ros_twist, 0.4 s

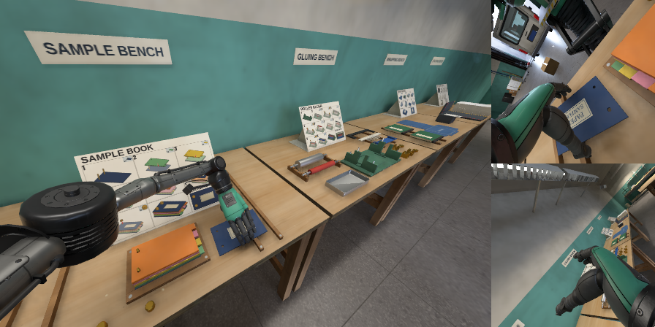R 202 -319 1459, 90 44 8, 41 -89 20, 96, tips 15 -12 123, 21 106 124, 4 106 125, -13 107 122, -28 104 102. L 510 -18 852, 9 -22 -97, 94 34 1, 96, tips 15 19 119, 21 -113 120, 4 -113 121, -12 -114 118, -28 -109 99. Base. Camera 140 -9 1335, 84 -9 -53, -10 -100 1

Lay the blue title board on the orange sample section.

right_twist: {linear: {x: 0.000, y: 0.000, z: 0.000}, angular: {x: 0.00, y: 0.00, z: 0.00}}
right_gripper: {position: 0.096}
right_thumb: {thumb_x: 0.000, thumb_y: 0.000, thumb_z: 0.000}
right_index: {index_x: 0.000, index_y: 0.000, index_z: 0.000}
right_middle: {middle_x: 0.000, middle_y: 0.000, middle_z: 0.000}
right_ring: {ring_x: 0.000, ring_y: 0.000, ring_z: 0.000}
right_little: {little_x: 0.000, little_y: 0.000, little_z: 0.000}
left_twist: {linear: {x: 0.002, y: 0.002, z: -0.002}, angular: {x: 0.00, y: -0.02, z: -0.02}}
left_gripper: {position: 0.096}
left_thumb: {thumb_x: 0.000, thumb_y: 0.000, thumb_z: 0.000}
left_index: {index_x: 0.000, index_y: 0.000, index_z: 0.000}
left_middle: {middle_x: 0.000, middle_y: 0.000, middle_z: 0.000}
left_ring: {ring_x: 0.000, ring_y: 0.000, ring_z: 0.000}
left_little: {little_x: 0.000, little_y: 0.002, little_z: -0.001}
cmd_vel: {linear: {x: 0.000, y: 0.000}, angular: {z: 0.000}}
